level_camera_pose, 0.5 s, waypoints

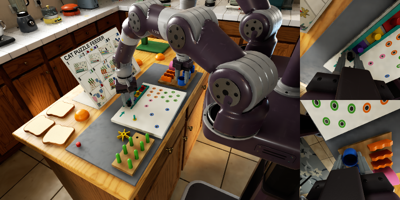R 142 586 886, 1 100 -1, -79 1 61, 44. L -137 586 714, -1 100 0, 98 1 19, 28. Base. Camera 640, -4 63 77, 100 6 0
R535647472501600499421501561044 L466647428499600500598501519028 B500500500

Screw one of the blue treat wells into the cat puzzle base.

R530633460501600499406501534034 L466634415499600500598501519028
